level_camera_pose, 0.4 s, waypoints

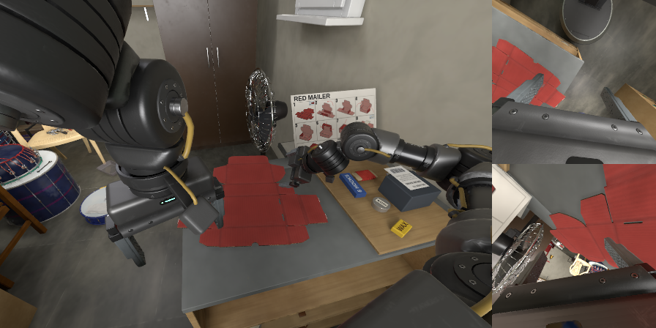R 147 463 559, -38 70 60, -28 54 -80, 110. L -98 273 171, 0 100 1, -86 0 -50, 110. Base. Camera 1416, 0 62 79, 100 0 0
R537616390462570560472554420110 L475568293500600501414500450110 B500500500

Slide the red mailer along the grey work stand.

R547624385495593538489537408049 L472580310498600509452507412083
